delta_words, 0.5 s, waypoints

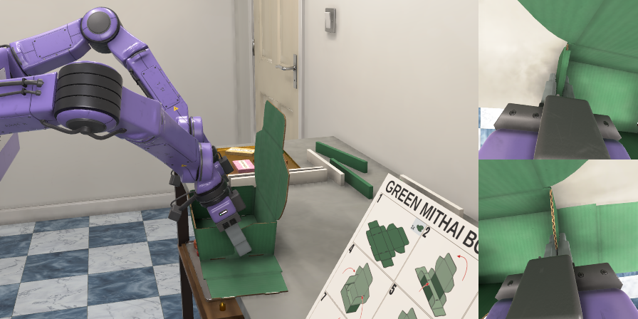R -8 513 1136, 42 91 8, 21 -1 -98, 6. L -29 503 1364, 46 89 8, 16 1 -99, 12. Base. Camera 539, -1 27 96, 100 3 0

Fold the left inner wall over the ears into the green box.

R left 1 down 5 tipaway 1 ccw 1 open 23 L right 1 down 12 close 1 B500500500
